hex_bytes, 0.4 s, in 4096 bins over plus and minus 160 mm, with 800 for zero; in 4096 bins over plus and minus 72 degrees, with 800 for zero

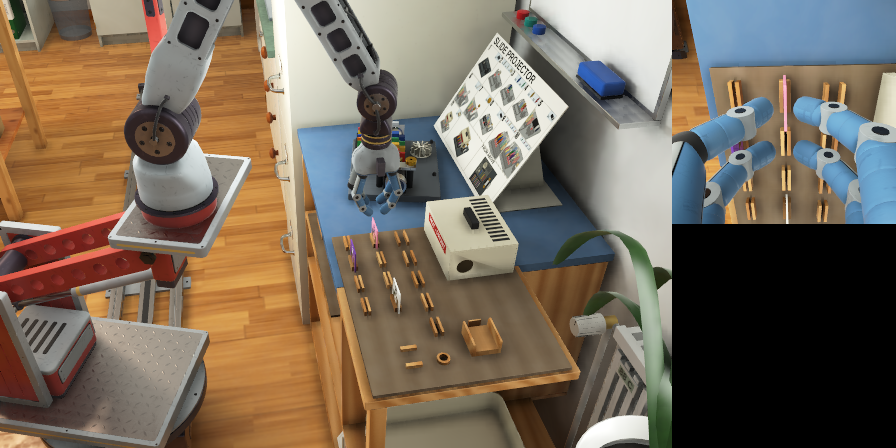R 72 812 1130, 0 100 1, 99 -1 17, 14, tips 19 -15 147, 18 15 146, -18 15 147, -18 -15 147. Base. Camera 924, -1 61 79, 100 1 0

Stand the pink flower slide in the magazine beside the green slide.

7EA7FC852800800800E49800800800800800800800800800800800800800800800
